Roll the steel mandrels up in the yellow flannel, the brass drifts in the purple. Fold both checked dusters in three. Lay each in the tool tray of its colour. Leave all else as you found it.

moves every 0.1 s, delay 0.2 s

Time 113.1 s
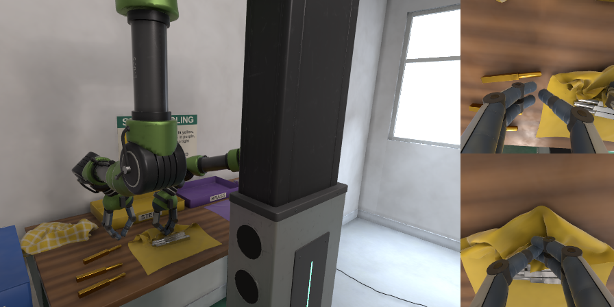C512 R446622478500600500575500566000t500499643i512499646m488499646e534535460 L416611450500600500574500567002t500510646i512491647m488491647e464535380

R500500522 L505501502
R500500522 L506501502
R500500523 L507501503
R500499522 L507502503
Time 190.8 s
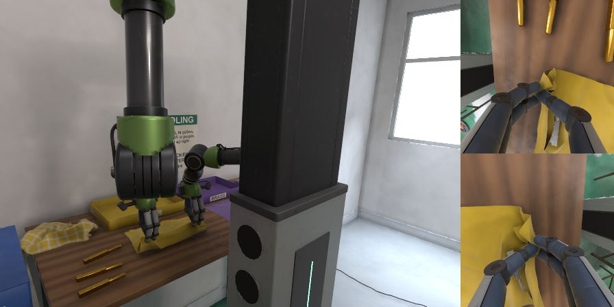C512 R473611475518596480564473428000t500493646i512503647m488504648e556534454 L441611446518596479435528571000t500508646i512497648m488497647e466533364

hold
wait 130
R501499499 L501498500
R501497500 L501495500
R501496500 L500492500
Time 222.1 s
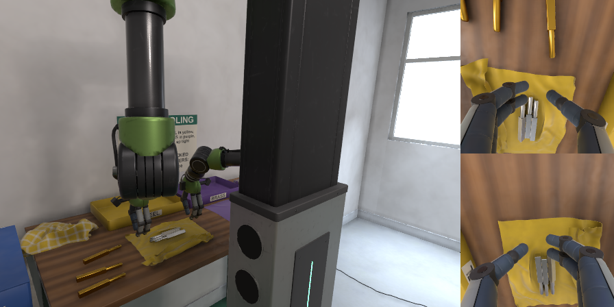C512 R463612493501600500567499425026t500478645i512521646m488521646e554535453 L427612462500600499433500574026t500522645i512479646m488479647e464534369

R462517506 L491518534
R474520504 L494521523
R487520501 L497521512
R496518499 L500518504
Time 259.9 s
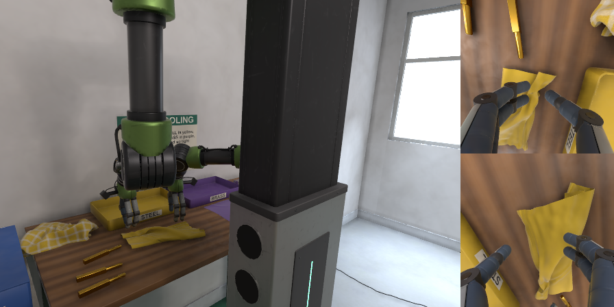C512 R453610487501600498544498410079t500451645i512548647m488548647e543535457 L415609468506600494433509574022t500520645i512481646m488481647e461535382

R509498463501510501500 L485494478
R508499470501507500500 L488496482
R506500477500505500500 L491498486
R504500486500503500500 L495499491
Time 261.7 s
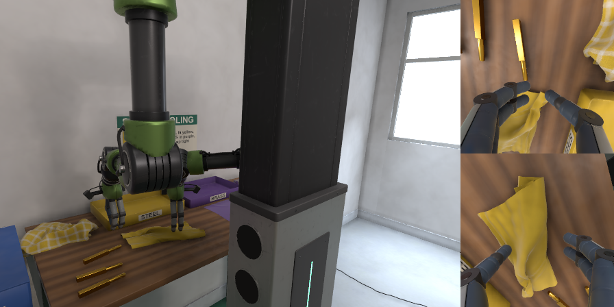C512 R456610472500600500529500404072t500455646i512545646m488546647e546535457 L408607459506600494434509574022t500520645i512481646m488481647e463535379

R504517502i500501500m500501500
R503518501
R502517501500501500500
R501516500
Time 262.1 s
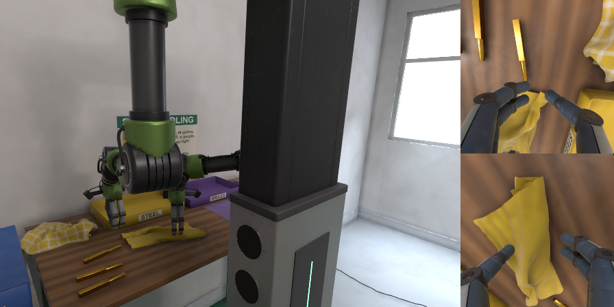C512 R457616473500600500524500403072t500455646i512544646m488544647e544535457 L408607459506600494434509574022t500520645i512481646m488481647e463535379

R501514500
R500511499
R501508500
hold
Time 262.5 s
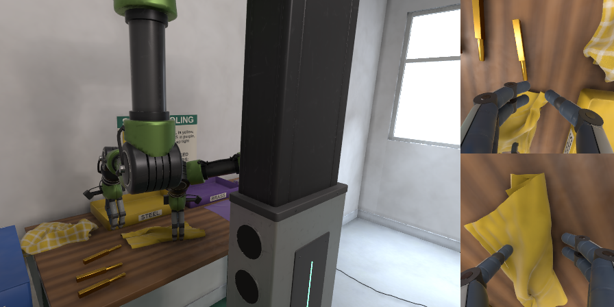C512 R457620473500600500524500403073t500454646i512544646m488545647e543535457 L408607459506600494434509574022t500520645i512481646m488481647e463535379

R501502500
hold
hold
Rt500504500i500496500m500496500
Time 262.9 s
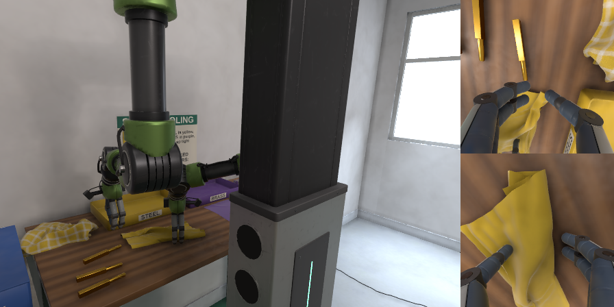C512 R457622473500600500524500403073t500454646i512544646m488545647e542535457 L408607459506600494434509574022t500520645i512481646m488481647e463535379

Rt500505500i500495500m500495500
Rt500505500i500495500m500495500
Rt500505500i500495500m500495500
Rt500505500i500495500m500495500
Rt500505500i500495500m500495500
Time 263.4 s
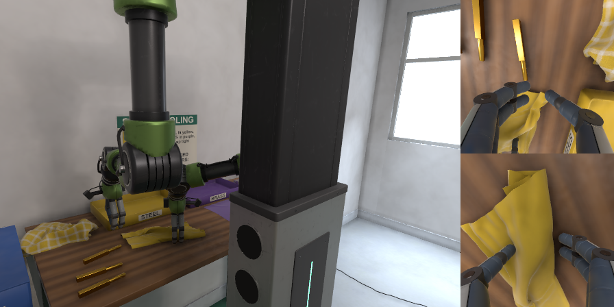C512 R457622473500600500524500403062t500460646i512539646m488540647e542535457 L408607459506600494434509574022t500520645i512481646m488481647e463535379

Rt500505500i500495500m500495500
Rt500505500i500495500m500495500
Rt500505500i500495500m500495500
Rt500505500i500495500m500495500
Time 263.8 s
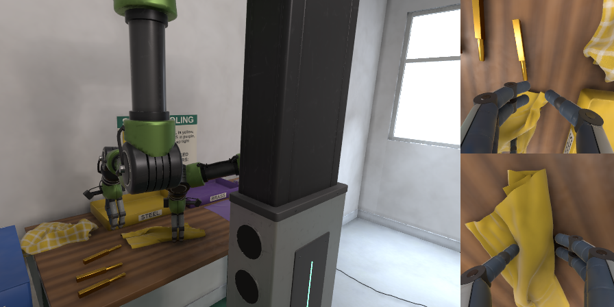C512 R457622473500600500524500403049t500466646i512533647m488533647e542535457 L408607459506600494434509574022t500520645i512481646m488481647e463535379

Rt500505500i500495500m500495500
Rt500505500i500495500m500495500
Rt500505500i500495500m500495500
Rt500506500i500495500m500494500
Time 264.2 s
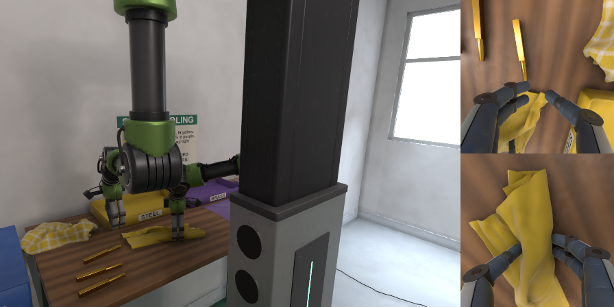C512 R457622473500600500524500403040t500471646i512528647m488529647e542535457 L408607459506600494434509574022t500520645i512481646m488481647e463535379

Rt500501500i500494500
Rm500493499
Ri500493499m500493499
Ri500493499m500493499
Ri500493499m500493499
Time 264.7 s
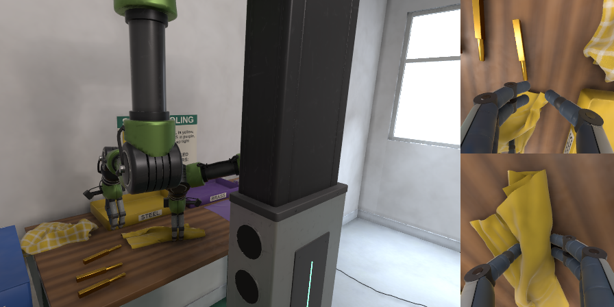C512 R457622473500600500524500403040t500469646i512526647m488526647e542535457 L408607459506600494434509574022t500520645i512481646m488481647e463535379

Rt500502499i500493499m500493499
Ri500493499m500498499
Rt500502499i500493499
Rt500502499i500493499
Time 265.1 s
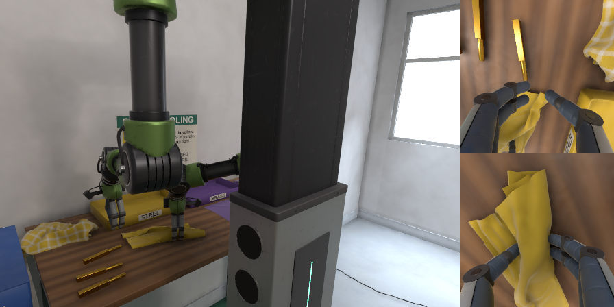C512 R457622473500600500524500403040t500467646i512523647m488525648e542535457 L408607459506600494434509574022t500520645i512481646m488481647e463535379

Rt500506498i500495498m500494498
Rt500512497i500491497m500491498
Rt500516496i500488496m500488497
hold
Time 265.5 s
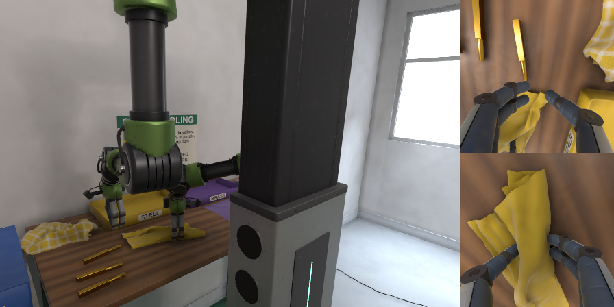C512 R457622473500600500524500403039t500467645i512523647m488524647e542535457 L408607459506600494434509574022t500520645i512481646m488481647e463535379

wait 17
R501496499 Lt500509500i500491500m500492500
R501491500 Lt500517500i500483500m500483500
R500485500 Lt500523500i500476500m500476500
R500481500500499500500 Lt500526500i500473500m500473500
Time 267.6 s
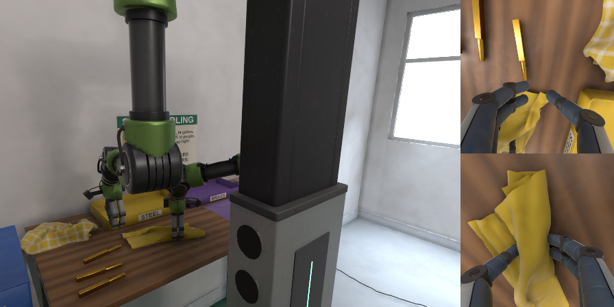C512 R457621473500600500524500403039t500467645i512523647m488524647e543535457 L408607459506600494434509574037t500528646i512474647m488474647e463535379

R500479500500498500500
R501479499500497500500
R501481499500496500500
R502484499500496500500t500511498i500490497m500492498
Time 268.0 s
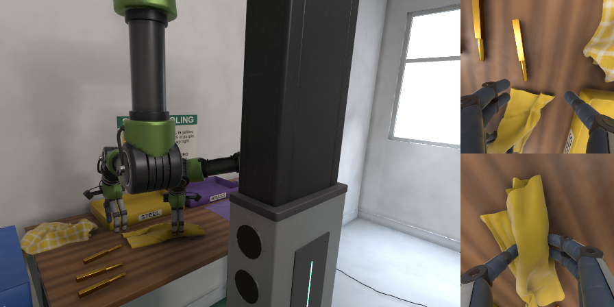C512 R457615473500600500526500403029t500473644i512519646m488518645e544535457 L408607459506600494434509574087t500553646i512448647m488449647e463535379

R502488499500494500500t500506499i500494499m500494499
R501490499500493500500t500496504i500503503m500503503
R501493499t500498504i500501503m500501503
Rt500499503i500500502m500500502
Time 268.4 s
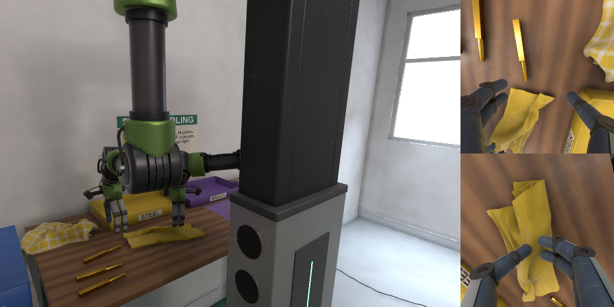C512 R457611473500600500531500405010t500483643i512510644m488511644e547535457 L408607459506600494434509574089t500554646i512447647m488447647e463535379

R501498499t500504501i500496501m500496501
Rt500505500i500495500m500495500
Rt500506500i500495500m500495500
Rt500506500i500495500m500494500
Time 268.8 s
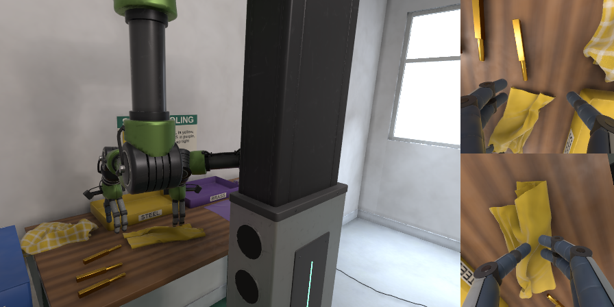C512 R457610473500600500534500406008t500484646i512509647m488510647e547535457 L408607459506600494434509574089t500554646i512447647m488447647e463535379

Rt500506500
R501500502t500506500
R502500507t500504499
R504501513500499500500t500509496i500493497m500493497
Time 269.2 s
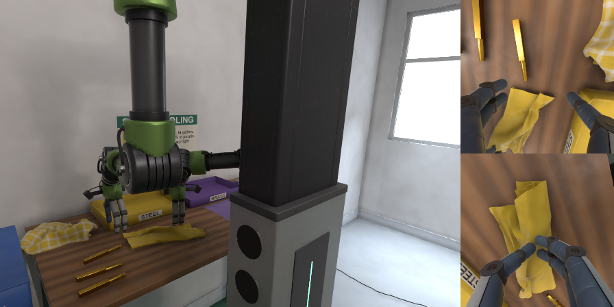C512 R457610473500600500534500406000t500491646i512504647m488505647e547535457 L408607459506600494434509574089t500554646i512447647m488447647e463535379

R505503521500498500500t500515492i500487494m500487494
R506506526500497500500t500522487i500482490m500482490
R506509529t500514492i500488494m500488494
R506512528501498500500t500507497i500494497m500494497
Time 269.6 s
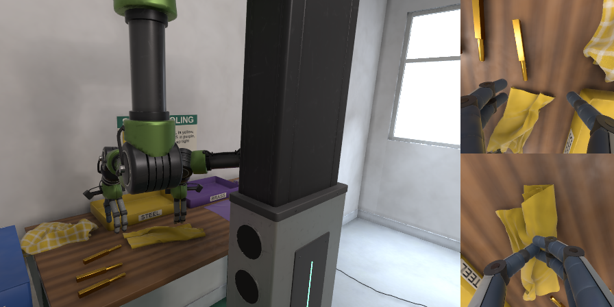C512 R459611479500600499535499406000t500497643i512501646m488501645e548535457 L408607459506600494434509574089t500554646i512447647m488447647e463535379

R506516527t500499500i500500499m500500499
R505518524501499501500t500498501i500501500m500501500
R505520519t500498500i500501500
R503519513
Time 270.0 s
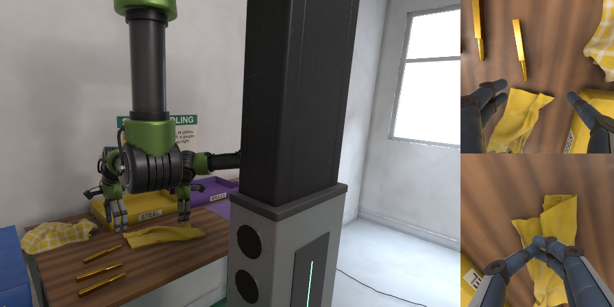C512 R460616487500600500537500407000t500495644i512502646m488502646e548535456 L408607459506600494434509574089t500554646i512447647m488447647e463535379

R502516508
R501512504
hold
R501503500500500500500t500501500i500497500m500498500
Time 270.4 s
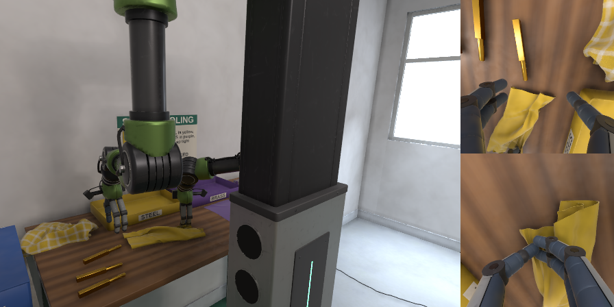C512 R461621491500600500537500407000t500494644i512503646m488503646e546535456 L408607459506600494434509574089t500554646i512447647m488447647e463535379

Rt500510495i500490496m500491496
Rt500519490i500483492m500484492
Rt500521488i500482490m500483490
hold
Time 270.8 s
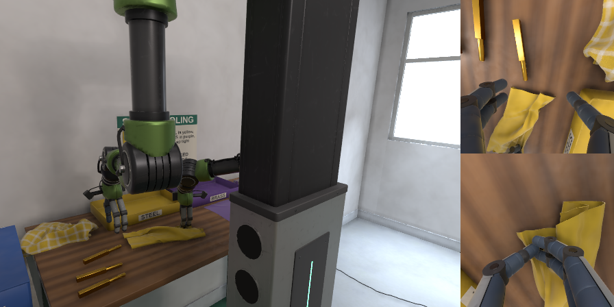C512 R461622491500600500537500407000t500497643i512500645m488500645e546535456 L408607459506600494434509574089t500554646i512447647m488447647e463535379

Rm500484491
R500499501
R500499503
R500499507
R500500510
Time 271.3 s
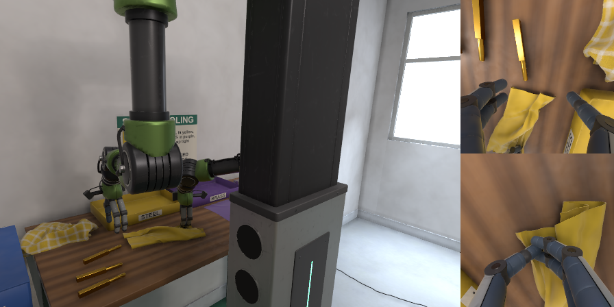C512 R461622491500600500537500407000t500498642i512499645m488500645e546535456 L408607459506600494434509574089t500554646i512447647m488447647e463535379

R500500512
R500500512
R500499512
R500499512
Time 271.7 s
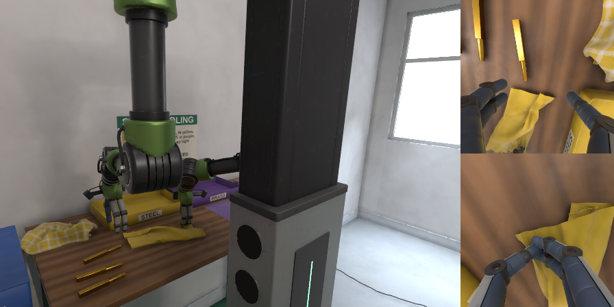C512 R461622495500600500537500407000t500498642i512499645m488500645e545535456 L408607459506600494434509574089t500554646i512447647m488447647e463535379

R500499513
R500500513
R500500512
R500500511
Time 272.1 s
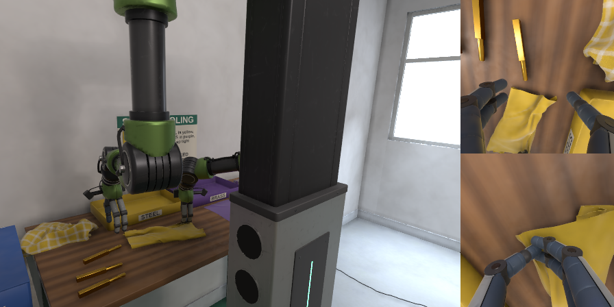C512 R461622500500600500537500407000t500498642i512499645m488500645e544535457 L408607459506600494434509574089t500554646i512447647m488447647e463535379

R499499509
R500499506
R500499504
hold
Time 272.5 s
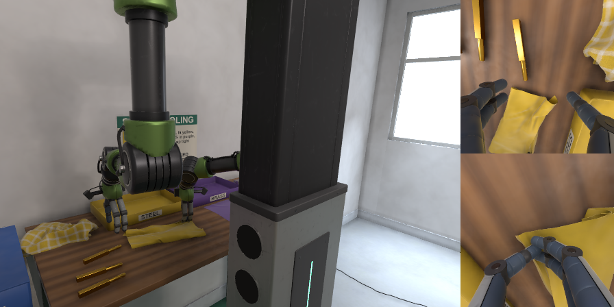C512 R460622502500600500537500407000t500498642i512499645m488500645e542535457 L408607459506600494434509574089t500554646i512447647m488447647e463535379

hold
hold
R501493498 L505500500500501500500t500499500i500502500m500501500
R502487497t500511493i500491494m500491495 L510501501500503500500t500490500i500510500m500509500
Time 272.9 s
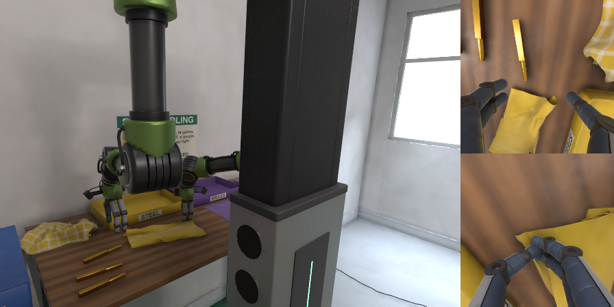C512 R460622503500600500537500407000t500498642i512499645m488500645e542535457 L408607459506600494434509574089t500554646i512447647m488447647e463535379

R504481493t500492500i500510499m500510500 L518502502501505501500t500489500i500512500m500511500
R507479489t500475503i500528501m500528502 L523504503501506501500t500489500i500512500m500511500
R512481483i500525502m500525502 L527505504501507501500t500488500i500512500m500511500
R517485478500499500500t500477503i500524502m500523502 L528507504501507501500t500498500i500502500m500501500
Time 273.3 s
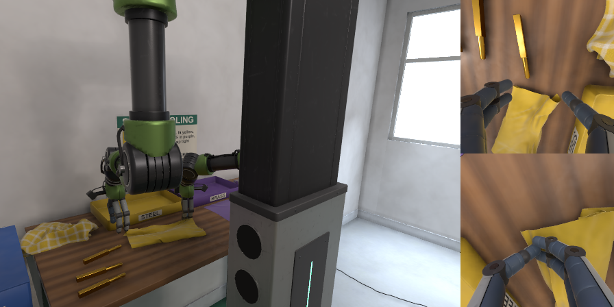C512 R461617501500600500537500407001t500490643i512509645m488509645e545535456 L412608460505600494437508577069t500543646i512458647m488457647e464535377

R520490473t500487501m500513500 L528508504502508501500t500489498i500508499m500508499
R523493470500498500500 L527509504502507501500t500496500i500504500m500505500
R523497470 L527510504503507502500m500505500
R523501471 L526511504503506502500t500494500i500505500m500505500
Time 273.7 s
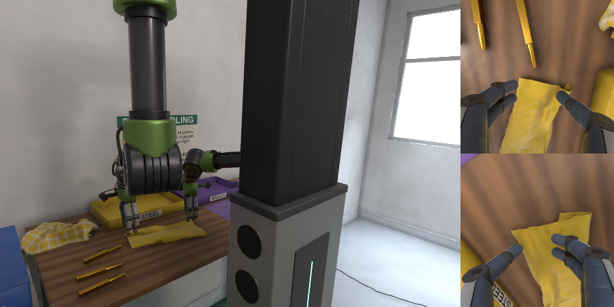C512 R466613494500600500538500408046t500467646i512531647m488531647e553535454 L421610461503600495443506582051t500533645i512466646m488465647e465535373

R520504474 L524512504504506502500t500499500i500501500m500501500
R517506478 L520511503t500501500
R514507483 L516509502503503501500
R510506487 L511507501502502501500i500499500
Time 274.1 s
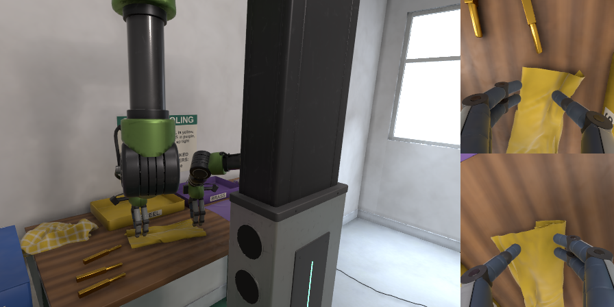C512 R473614485500600500539500408048t500466646i512532647m488532647e561533454 L428614463501600498448502586047t500532645i512469646m488468647e465534370

L507504500
R503502496 L503502500501501500500
hold
hold
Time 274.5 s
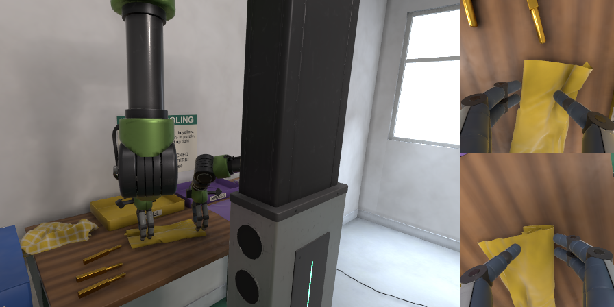C512 R475616482500600500539500408048t500466646i512532647m488532647e563533454 L431616463500600500450500587049t500533645i512468646m488467647e464534369

hold
R501502499 L500502499t500504500i500496500m500496500
R502505499 L499505499t500505500i500495500
R502509499 L498509499500501500500
R503512499 L497511500m500498500
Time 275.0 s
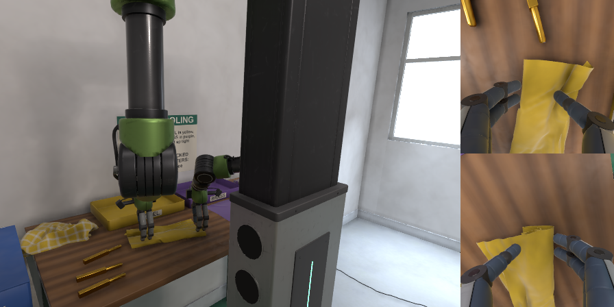C512 R475617482500600500539500408048t500466646i512532647m488532647e563533454 L431617463500600500450500587054t500536646i512465646m488465647e464534369

R503513499 L496512500
R503512499 L496512499500501500500
R502509499 L497509499
R502506499 L499507499
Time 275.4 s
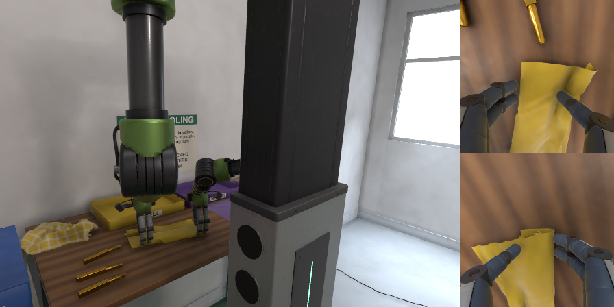C512 R476620482500600500539500408048t500466646i512532647m488532647e563533454 L430620463500600500451500587058t500538645i512463646m488463647e464534371

hold
hold
L500500500
R500500500
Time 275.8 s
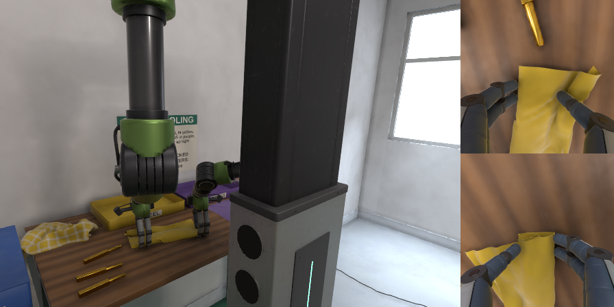C512 R476622482500600500539500408048t500466646i512532647m488532647e562533454 L429622463500600500451500587058t500538645i512463646m488463647e464535372

hold
R500500500
hold
Rt500505500i500495500m500495500 Lt500495500i500505500m500505500
hold
Rt500505500i500495500m500495500 Lt500495500i500505500m500505500
Rt500505500i500495500m500495500 Lt500495500i500505500m500505500
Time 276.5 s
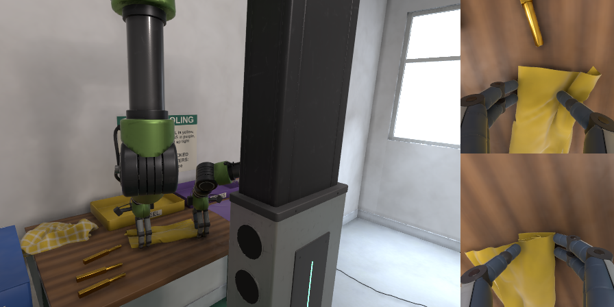C512 R476622482500600500539500408044t500469646i512530647m488530647e562533454 L429622463500600500451500587054t500536646i512465646m488465647e464535372

Rt500505500i500495500m500495500 Lt500495500i500505500m500505500
Rt500505500i500495500m500495500 Lt500495500i500505500m500505500
Rt500505500i500495500m500495500 Lt500495500i500505500m500505500
Rt500505500i500495500m500495500 Lt500495500i500505500m500505500
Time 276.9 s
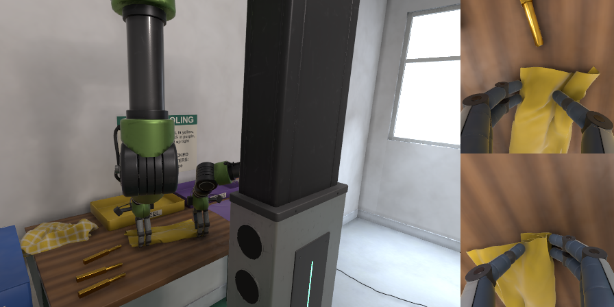C512 R476622482500600500539500408031t500475646i512524647m488524647e562533454 L429622463500600500451500587041t500530646i512472647m488472647e464535372

Rt500505500i500495500m500495500 Lt500495500i500505500m500505500
Rt500505500i500495500m500495500 Lt500495500i500505500m500505500
Rt500505500i500495500m500495500 Lt500495500i500505500m500505500
Rt500506500i500495500m500495500 Lt500495500i500505500m500505500
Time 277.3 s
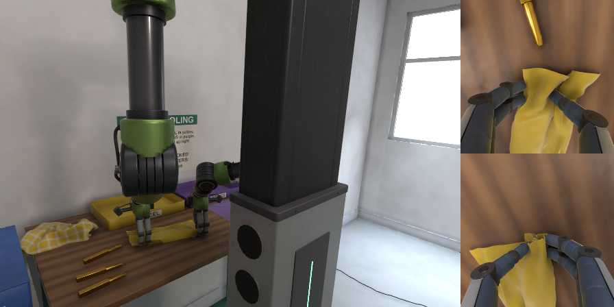C512 R476622482500600500539500408020t500481646i512518647m488518647e562533454 L429622463500600500451500587029t500524646i512477647m488477647e464535372

Rt500506500i500495500m500495500 Lt500495500i500505500m500505500
Rt500506500i500495500m500495500 Lt500495500i500505500m500505500
Rt500506500i500494500m500495500 Lt500495500i500505500m500506500
Rt500506500i500494500m500495500 Lt500495500i500505500m500506500
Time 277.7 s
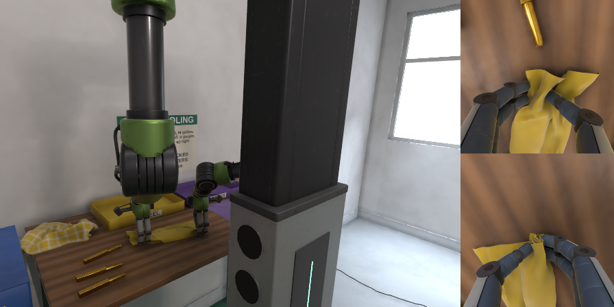C512 R476622482500600500539500408009t500487646i512513647m488514647e562533454 L429622463500600500451500587019t500519646i512482647m488482647e464535372

Rt500506500i500494500m500494500 Lt500495500i500505500m500506500
Rt500502499i500493499m500494499 Lt500495500i500505500m500506500
Ri500491499m500492499 Lt500494500i500505500m500506500
Ri500496498m500492499 Lt500494500i500505500m500507499
